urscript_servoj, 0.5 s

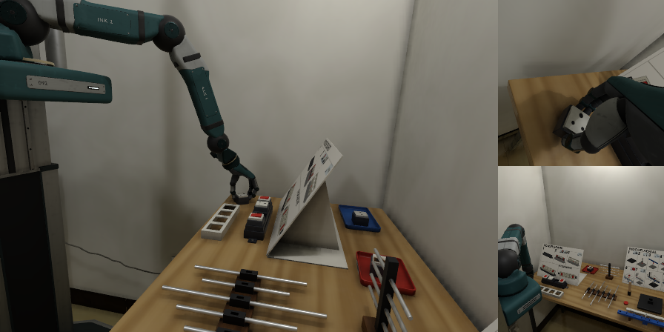R joints -46 80 79 -15 8, 471 455 789, -8 4 -100, 77 64 -3, 42, tips 15 17 125, 21 73 126, 4 75 125. Torso joints 812. Base. Camera 800 -482 1115, -31 93 -21, 95 32 5
servoj([-0.8041, 1.4008, 1.3757, -0.2546, 0.1434])
rq_move(144)
set_thumb([0.015, 0.017, 0.125])
set_index([0.021, 0.073, 0.126])
set_middle([0.004, 0.075, 0.125])
set_torso([0.812])
set_base([0.000, 0.000, 0.0000])

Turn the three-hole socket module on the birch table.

servoj([-0.7881, 1.4115, 1.4216, -0.3606, 0.4746])
rq_move(183)
set_thumb([0.016, 0.021, 0.124])
set_index([0.021, 0.071, 0.125])
set_middle([0.004, 0.073, 0.125])
set_base([0.000, 0.000, -0.0004])
